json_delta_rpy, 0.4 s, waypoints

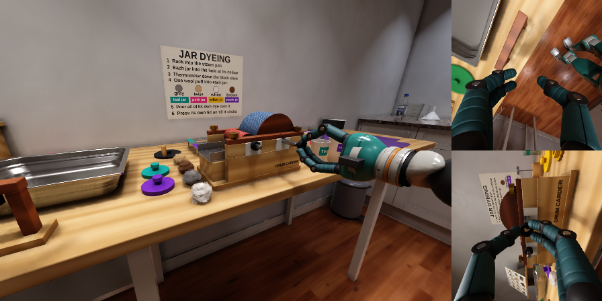R 548 -270 975, 96 29 -4, -4 -2 -100, 13, tips 0 -18 145, 12 11 146, -12 13 146. L 376 326 1062, 3 1 -100, -70 -71 -3, 33, tips 0 26 145, 12 -25 147, -12 -25 147. Base. Head -9 17. Camera 200 -14 1082, 94 -15 -30, -15 -99 0

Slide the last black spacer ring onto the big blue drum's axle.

{"right": {"position": {"x": 4.0, "y": 3.0, "z": -3.5}, "rotation": {"roll": 0.0, "pitch": 0.1, "yaw": 0.0}, "grip": 0.00, "thumb": {"thumb_x": 0.0, "thumb_y": 10.4, "thumb_z": -3.9}, "index": {"index_x": 0.0, "index_y": -7.1, "index_z": -2.9}, "middle": {"middle_x": 0.0, "middle_y": -8.4, "middle_z": -3.1}}, "left": {"position": {"x": 0.2, "y": 0.1, "z": -0.2}, "grip": 0.27, "thumb": {"thumb_x": 0.0, "thumb_y": 0.1, "thumb_z": 0.0}, "index": {"index_x": 0.0, "index_y": -0.1, "index_z": -0.1}, "middle": {"middle_x": 0.0, "middle_y": -0.8, "middle_z": 0.0}}}
